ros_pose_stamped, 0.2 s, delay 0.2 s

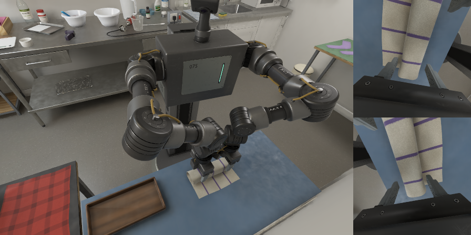R 405 -105 49, 0 1 -100, 99 10 0, 72. L 392 25 49, 0 0 -100, -99 -10 0, 72. Base. Camera 704 -333 772, -65 24 -73, 31 95 3
right_pose: {position: {x: 0.4055, y: -0.1049, z: 0.0494}, orientation: {x: -0.670, y: -0.742, z: -0.001, w: 0.003}}
right_gripper: {position: 0.0721}
left_pose: {position: {x: 0.3921, y: 0.0251, z: 0.0487}, orientation: {x: -0.742, y: 0.670, z: 0.000, w: 0.001}}
left_gripper: {position: 0.0721}
base: {forward: 0.0000, left: 0.0000, turn_left: 0.000}

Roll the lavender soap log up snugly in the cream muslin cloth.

right_pose: {position: {x: 0.4068, y: -0.1049, z: 0.0388}, orientation: {x: -0.670, y: -0.743, z: 0.000, w: 0.001}}
right_gripper: {position: 0.0288}
left_pose: {position: {x: 0.3935, y: 0.0254, z: 0.0381}, orientation: {x: -0.743, y: 0.670, z: 0.000, w: 0.001}}
left_gripper: {position: 0.0341}
base: {forward: 0.0001, left: 0.0000, turn_left: 0.000}
